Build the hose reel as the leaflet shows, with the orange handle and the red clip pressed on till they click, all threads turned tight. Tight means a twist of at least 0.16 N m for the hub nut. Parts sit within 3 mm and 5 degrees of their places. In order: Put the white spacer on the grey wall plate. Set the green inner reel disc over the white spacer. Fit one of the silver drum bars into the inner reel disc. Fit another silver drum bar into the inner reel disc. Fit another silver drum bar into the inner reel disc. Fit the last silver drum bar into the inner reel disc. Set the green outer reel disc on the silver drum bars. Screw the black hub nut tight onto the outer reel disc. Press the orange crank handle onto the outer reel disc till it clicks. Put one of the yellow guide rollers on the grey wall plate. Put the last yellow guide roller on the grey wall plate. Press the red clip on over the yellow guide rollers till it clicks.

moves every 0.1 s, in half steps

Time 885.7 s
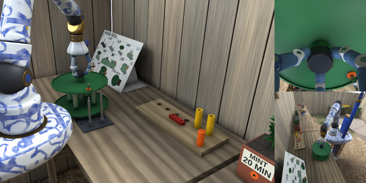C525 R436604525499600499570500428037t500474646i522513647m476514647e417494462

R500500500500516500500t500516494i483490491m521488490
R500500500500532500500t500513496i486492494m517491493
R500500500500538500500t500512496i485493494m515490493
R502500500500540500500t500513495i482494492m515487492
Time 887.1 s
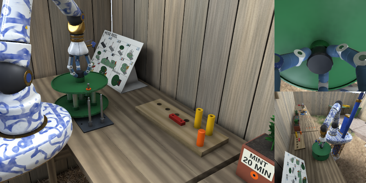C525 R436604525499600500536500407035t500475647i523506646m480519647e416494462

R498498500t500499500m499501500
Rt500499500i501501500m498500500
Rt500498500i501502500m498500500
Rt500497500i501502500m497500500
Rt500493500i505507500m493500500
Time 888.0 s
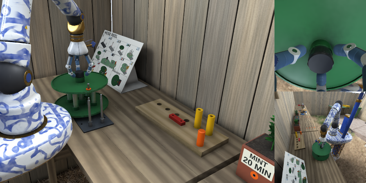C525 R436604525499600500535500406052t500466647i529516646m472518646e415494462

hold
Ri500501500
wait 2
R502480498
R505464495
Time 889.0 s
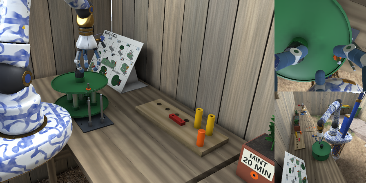C525 R450595517498600500536501407046t500469646i527516646m473516646e418491455

R590498448t500502500i499500500m501499500
R590504448498498498500t500506498i494496498m507496498
R590506448t500497502i503502502m497502502
R590506448500498500500t500497501m497502501
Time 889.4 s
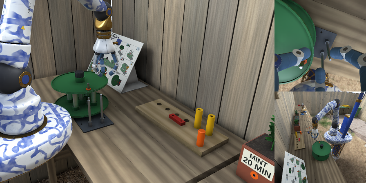C525 R468596506499600500537500407036t500474645i523513645m478513645e423491453

R588508448
R590510446500498498500
R590512448
R590512448500498498500
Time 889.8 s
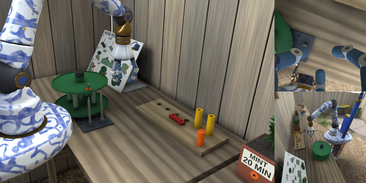C525 R490598493498600500538501408045t500470647i526515647m474515646e431493454

R588514448
R588516448500498498500
R588516448
R590516448498498498500
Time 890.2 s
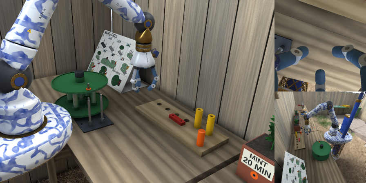C525 R510602481498600500540501408045t500470647i526515647m474515646e443498456

R590518448
R588520448500498498500
R588520448
R586522448500498498500
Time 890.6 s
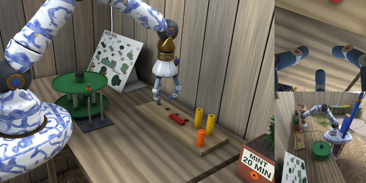C525 R528606471498600500541500409045t500470647i526515647m474515646e457507456

R586524448
R588526448500498498500
R588528450
R584532452
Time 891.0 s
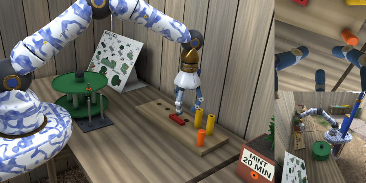C525 R549613458499600499542500409045t500470647i526515647m474515646e472520452

R579536455500498498500
R571538458
R553538471
R530534484
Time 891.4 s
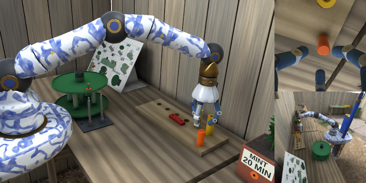C525 R563621450498600499543500410045t500470647i526515647m474515646e484536446

R513518494
hold
hold
hold
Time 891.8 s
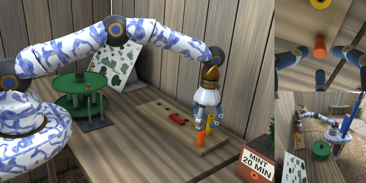C525 R564623449499600499543500410045t500470647i526515647m474515646e486539446

hold
R498516498502498500500
R498530498
R500536498
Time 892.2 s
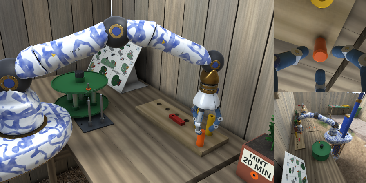C525 R564627449499600500544501410045t500470647i526515647m474515646e486540446

R500536500t500503500i497498500m502499500
R500530500t500505500i496497500m504498500
R498522500t500505500i495497500
R500510500t500505500i495497500m504498500
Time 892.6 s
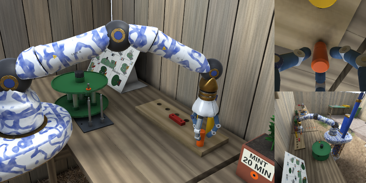C525 R563633449499600500544501410036t500475647i522513647m477514646e487543446

R500502500t500505500i495497500m504497500
Rt500505500i495497500m504497500
Rt500505500i495497500m504497500
Rt500505500i495497500m504498500
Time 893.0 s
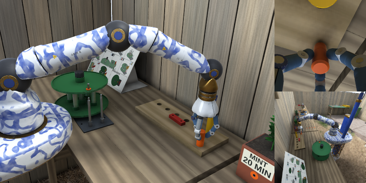C525 R564633449499600500544501410025t500480647i517510647m481511647e487543446

Rt500501500i499499500m504498500
Rt500506497i491495495m508496496
Rt500518490i477487485m522487486
R498498500t500528483i467481474m532482476
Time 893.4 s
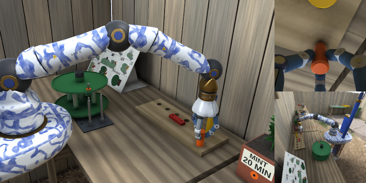C525 R564633449499600500544500410021t500482646i516509646m483510646e487543446

R496482503t500522488i473484481m526485483
R489462506
R464452517
R439448528
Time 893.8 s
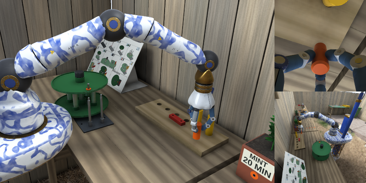C525 R558625451500600500544500410020t500483646i515509646m483510646e483535447

R424448534t500522488i472484480m527483481
R416452537t500525485i469482476m530482477
R411458540502500502500t500528483i466480473m533480474
R409462542t500529482i465479471m534479472
